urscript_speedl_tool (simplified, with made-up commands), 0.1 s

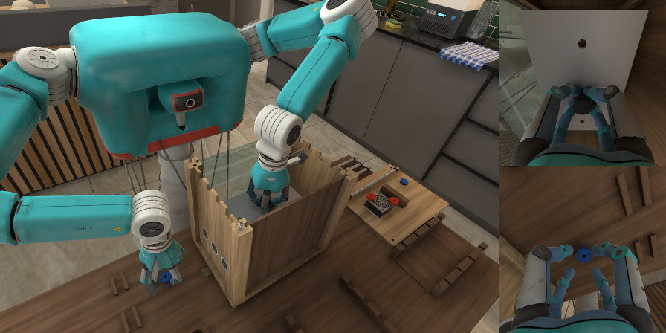R -155 635 330, 0 100 0, -77 0 64, 42, tips 0 -28 123, 27 0 123, 0 28 123, -27 0 123. L 73 501 439, 0 100 0, 98 0 -20, 11, tips 0 11 122, 12 0 123, 0 -14 122, -13 0 123. Base. Camera 650, 5 66 75, 100 -7 0

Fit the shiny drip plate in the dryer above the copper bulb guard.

right: speedl(in_tool([0.000, 0.000, 0.000, 0.00, 0.00, 0.00]), a=5)
right: rq_move(170)
right: set_thumb([0.000, 0.000, 0.000])
right: set_index([0.000, 0.000, 0.000])
right: set_middle([0.000, 0.000, 0.000])
right: set_ring([0.000, 0.000, 0.000])
left: speedl(in_tool([0.002, -0.007, 0.014, 0.00, 0.00, 0.00]), a=5)
left: rq_move(255)
left: set_thumb([0.000, 0.000, 0.000])
left: set_index([0.000, 0.000, 0.000])
left: set_middle([0.000, 0.000, 0.000])
left: set_ring([0.000, 0.000, 0.000])
set_base([0.000, 0.000, 0.00])
